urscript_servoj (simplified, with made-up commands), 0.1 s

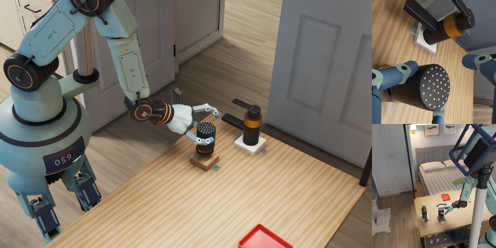R joints -26 31 136 -42 -48 64, 368 343 142, 34 76 -56, 91 -11 41, 67, tips 0 -32 146, 43 25 147, -32 28 149. Torso joints 295. Base. Camera 1133 -479 1084, -56 53 -64, 69 72 0
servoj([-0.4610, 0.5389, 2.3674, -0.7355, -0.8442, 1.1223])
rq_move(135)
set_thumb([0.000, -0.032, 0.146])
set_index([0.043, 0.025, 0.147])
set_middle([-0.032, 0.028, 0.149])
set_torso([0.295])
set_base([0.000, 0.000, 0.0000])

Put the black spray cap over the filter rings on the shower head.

servoj([-0.4622, 0.5617, 2.3628, -0.7229, -0.8571, 1.1058])
rq_move(161)
set_thumb([0.000, -0.017, 0.141])
set_middle([-0.019, 0.010, 0.145])
